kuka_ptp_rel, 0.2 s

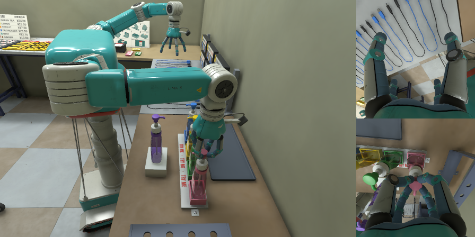R joints 107 115 -107 96 105 -88 145, 329 -614 219, 0 0 -100, -84 -55 0, 17, tips 0 -13 121, 13 0 121, 0 18 122, -17 0 122. L joints 106 49 -74 91 -69 97 -25, 463 138 294, 0 0 -100, 0 -100 0, 126, tips 0 73 123, 73 0 123, 0 -73 123, -73 0 123. Torso joints 411. Base. Camera 118 -954 602, 28 77 -57, 95 -31 5

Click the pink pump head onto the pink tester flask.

R: PTP_REL {A1 -0.27, A2 -0.05, A3 -0.23, A4 -0.01, A5 0.01, A6 0.47, A7 -0.10}
R: GRIP(2.3)
L: PTP_REL {A1 0.01, A2 -0.06, A3 -0.01, A4 -0.07, A5 -0.01, A6 0.01, A7 -0.01}
